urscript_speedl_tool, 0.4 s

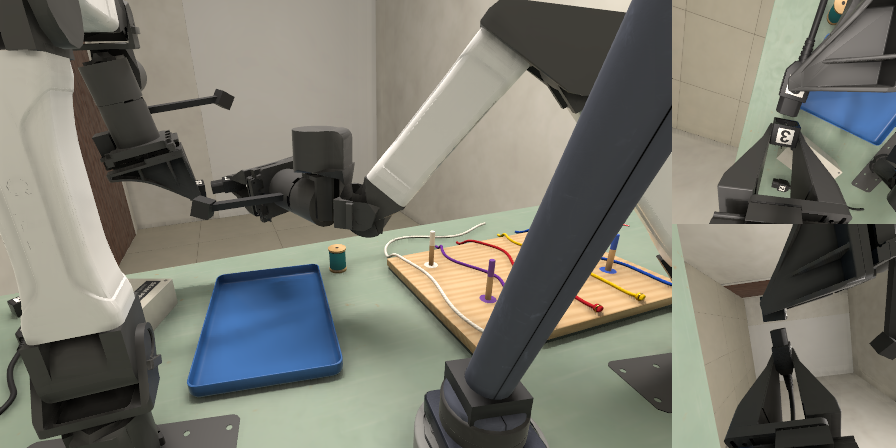R -169 141 566, -61 -3 79, -5 -100 -7, 19. L -225 142 545, 13 98 15, 40 9 -91, 29. Camera 307, -2 36 93, 100 5 0

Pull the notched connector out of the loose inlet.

speedl(in_tool([-0.014, -0.002, 0.008, 0.00, -0.01, 0.00]), a=5) # right
rq_move(224) # right
speedl(in_tool([0.005, 0.000, -0.001, 0.00, 0.02, 0.00]), a=5) # left
rq_move(189) # left
